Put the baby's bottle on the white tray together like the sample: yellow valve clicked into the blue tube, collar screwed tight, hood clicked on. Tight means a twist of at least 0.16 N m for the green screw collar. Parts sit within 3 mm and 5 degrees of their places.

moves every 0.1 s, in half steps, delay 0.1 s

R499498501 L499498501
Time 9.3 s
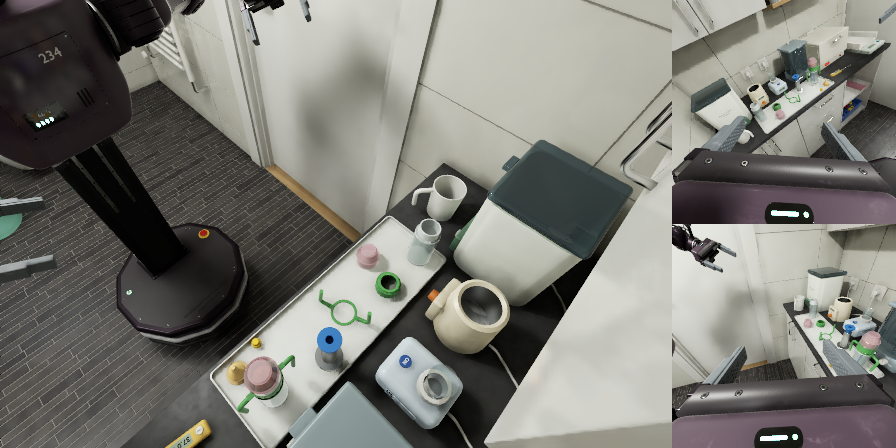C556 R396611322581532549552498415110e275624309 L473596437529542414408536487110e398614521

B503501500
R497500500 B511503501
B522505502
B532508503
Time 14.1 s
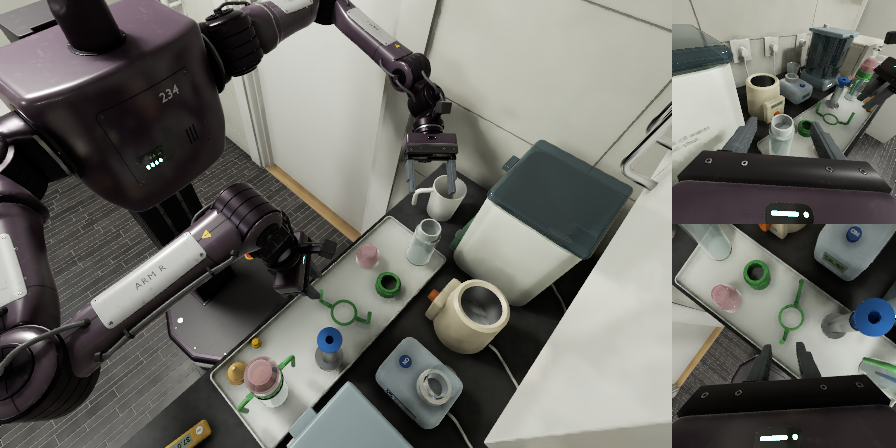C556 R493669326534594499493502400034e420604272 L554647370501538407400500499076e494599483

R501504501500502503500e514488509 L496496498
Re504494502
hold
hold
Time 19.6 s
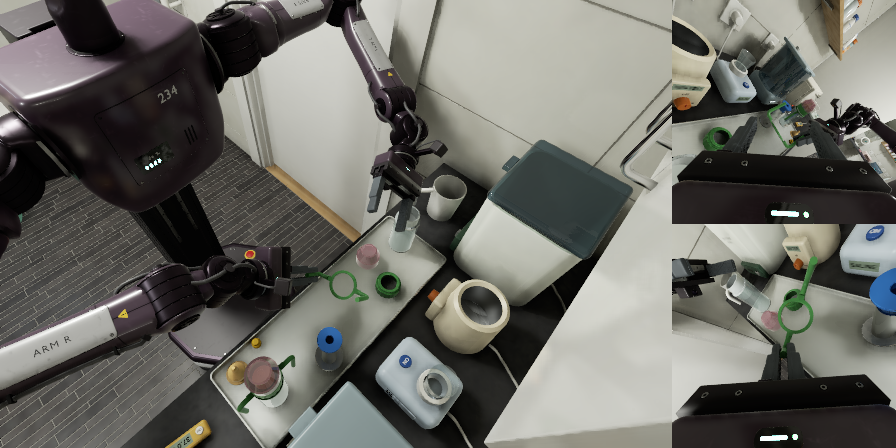C556 R491662330571558540503554416008e377612261 L525643347470518406432427508076e505596472

R493470504529502475500 L454490466496502534500
R493470504528502474500 L454490466495502535500
R491470503528502474500e469512508 L454490466496504537500
R490470504528502474500 L454492466496504537500
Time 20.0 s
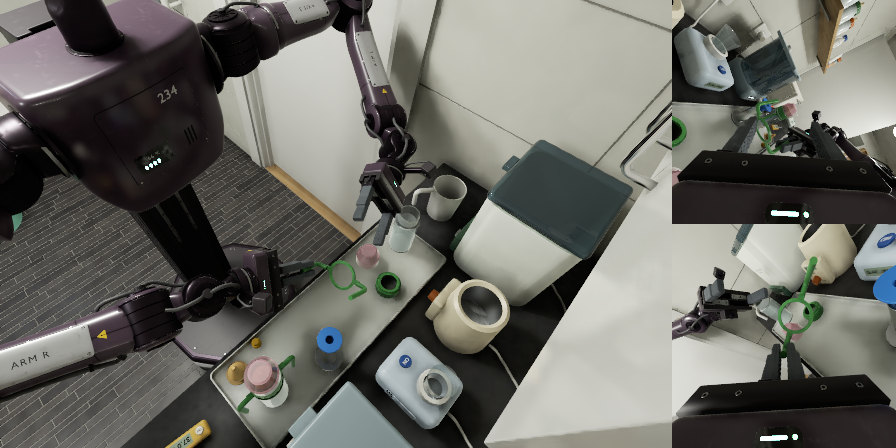C556 R490655331582530549515571431008e367615263 L514641338464505407458410511076e510597466

R490472504528502474500 L457492466498502535500
R490470504528502474500 L462492472498502530500
R489470503526502475500 L469494479497502523500
R490470501527500477500 L480494488497500514500
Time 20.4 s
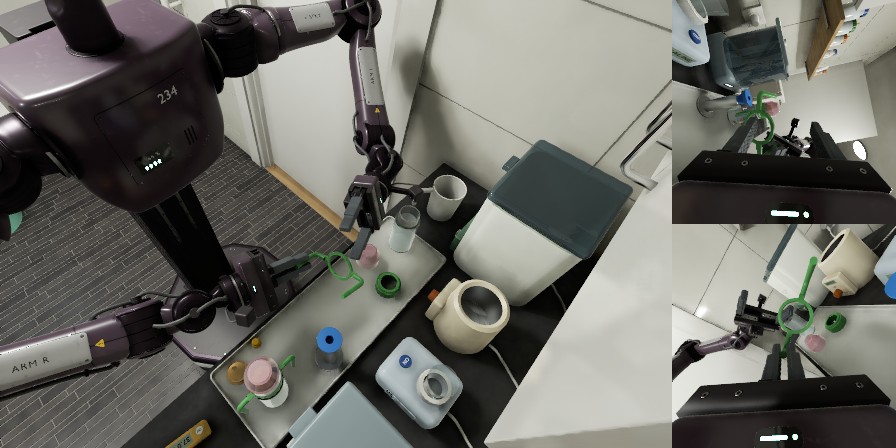C556 R488649331586504552529579446008e363620265 L506640331462494408481403514076e514600460

R490470501527500477500 L490496496498500507500
R491474503523502478500
R491480503519502482500
R494488503512502489500
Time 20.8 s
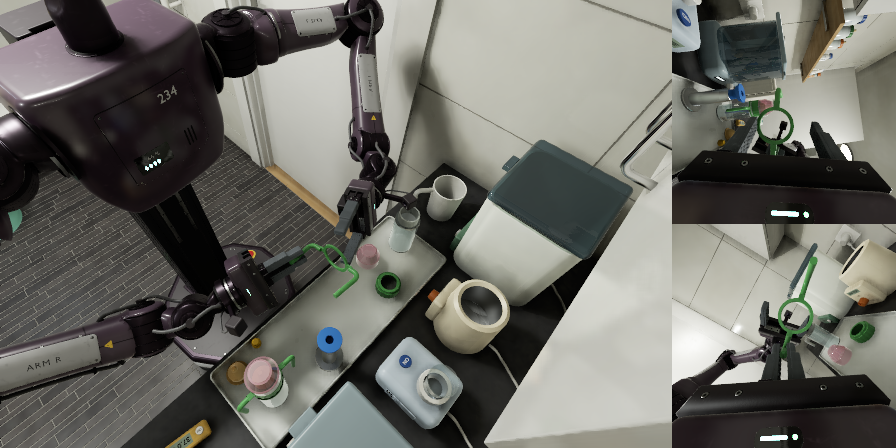C556 R486644332585483550540582460008e363626268 L505639331463492408484402515076e514601459

R496494501506500494500
hold
hold
L497498500
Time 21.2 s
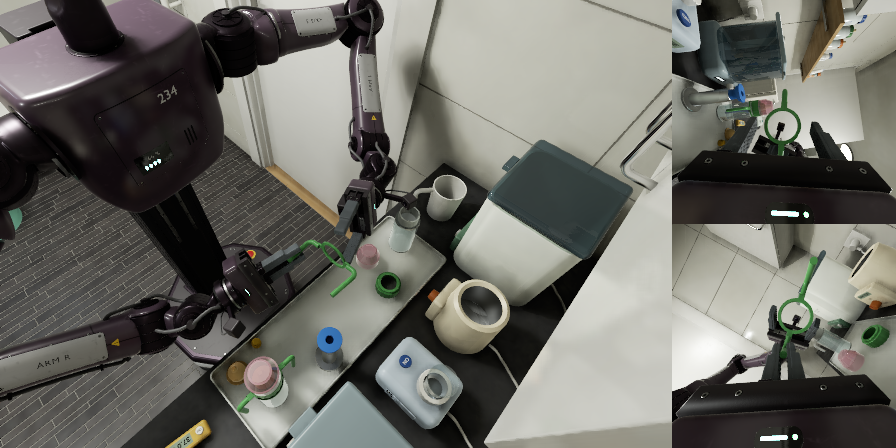C556 R486642332584478549543582463008e363627268 L505639331463492408484402515076e514601459

hold
R499498501
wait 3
L493500496503504500500
L489500488504506502500
L483500483503506500500
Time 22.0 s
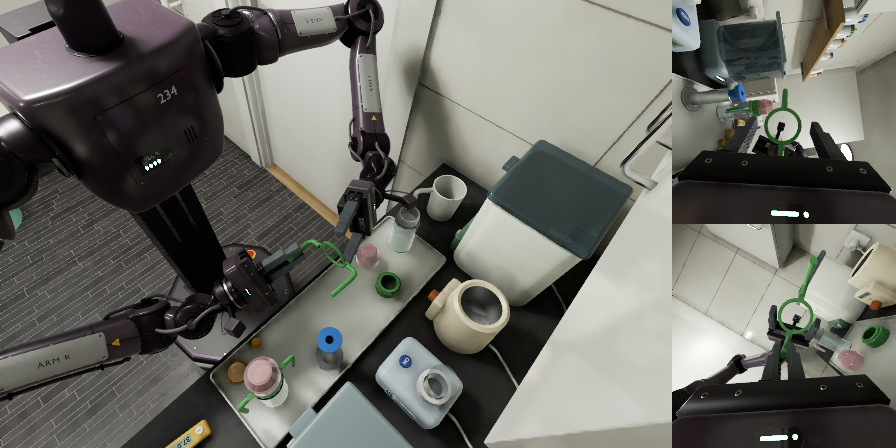C556 R486642332584478549543582463008e363627268 L504639330461493408484402514076e515601457

L481502483
L485500487500502500500
L489498494
hold
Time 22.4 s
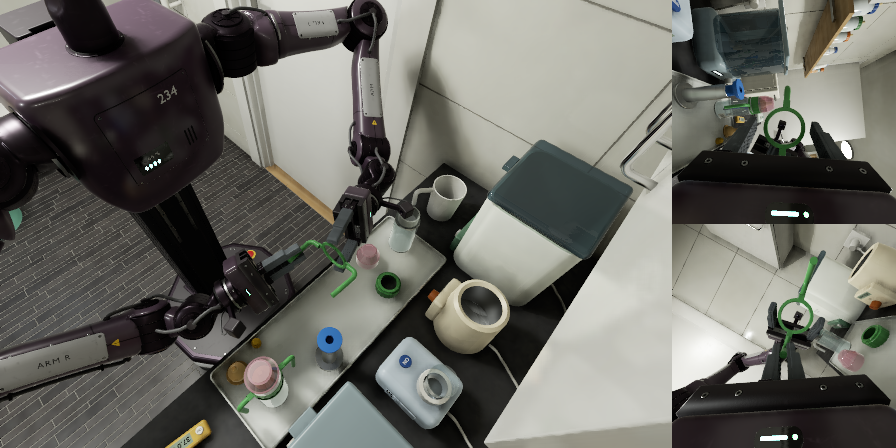C556 R486642332584478549543582463008e363627268 L501640326458494409485402513076e516601455

L497498500
L499498501500500500493
hold
hold
hold
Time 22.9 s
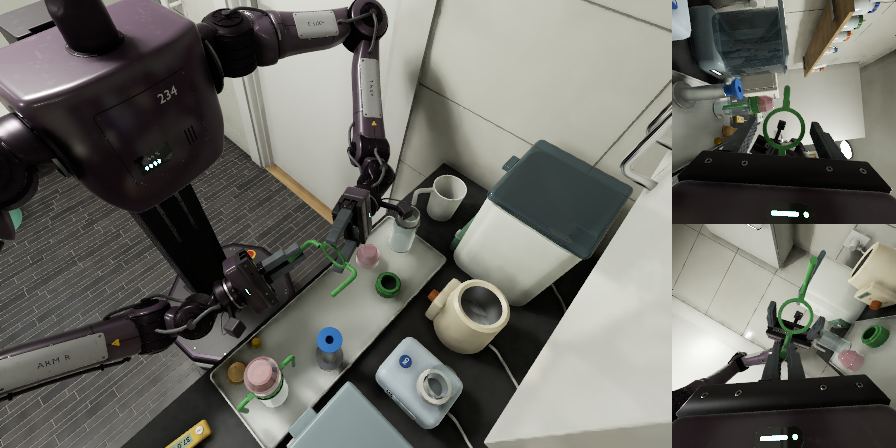C556 R486642332584478549543582463008e363627268 L501640326458494409485402513070e516601455

hold
L497498500500500500493
hold
L497498500500500500493
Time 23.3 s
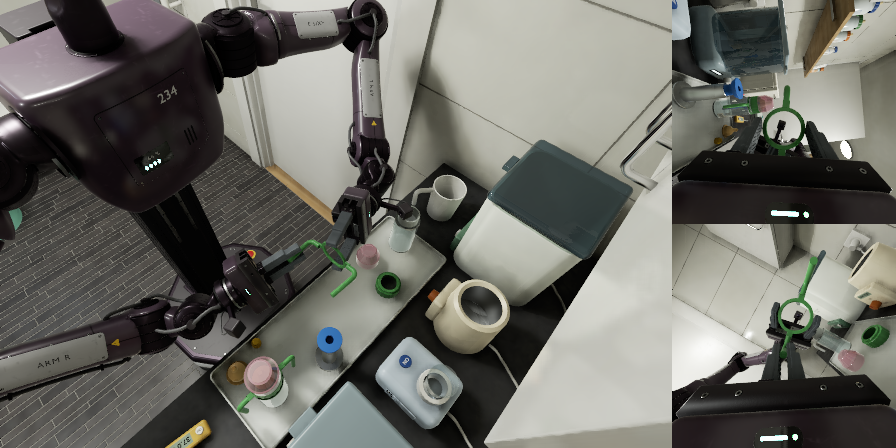C556 R486642332584478549543582463008e363627268 L501640326458494409485402513062e516601455

L499500501
L499500501501500499493
hold
L499500501500500500493
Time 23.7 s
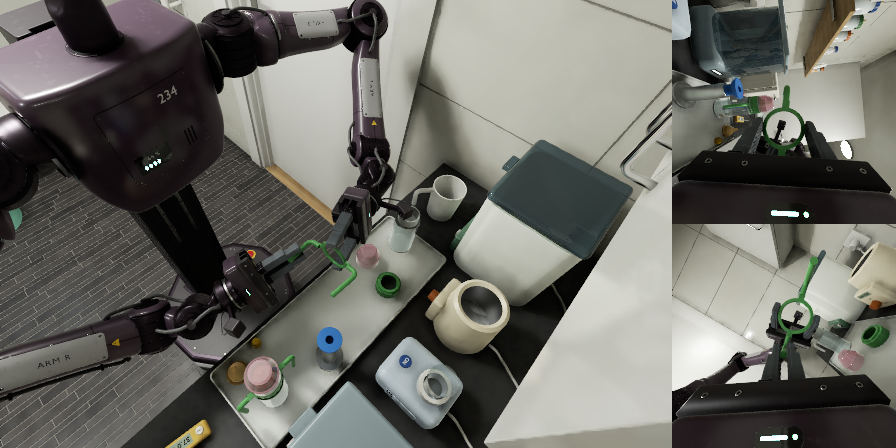C556 R486642332584478549543582463008e363627268 L501640326458494409485402513059e516601455

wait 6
L499500501
hold
hold
R497498500500500500522
hold
hold
